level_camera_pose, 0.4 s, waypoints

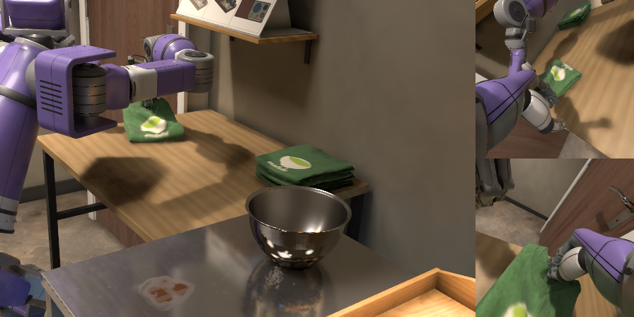R -262 548 1848, 1 100 -2, -35 2 94, 0, tips 16 39 125, 22 52 126, 4 50 125, -13 47 122. L -434 500 1787, 0 100 0, -100 0 0, 31, tips 15 -24 125, 21 -70 125, 4 -70 125, -12 -70 121. Base. Camera 628, 2 36 93, 100 -5 0
R434637712501600498465502594000t500500500i500500500m500500500r500500500 L392625697500600500400500500031t500500500i500500500m500500500r500500500 B500500500

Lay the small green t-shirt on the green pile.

R441604690500600500471500596000t503532484i498480491m501492496r500499500 Lm500501500r500501500
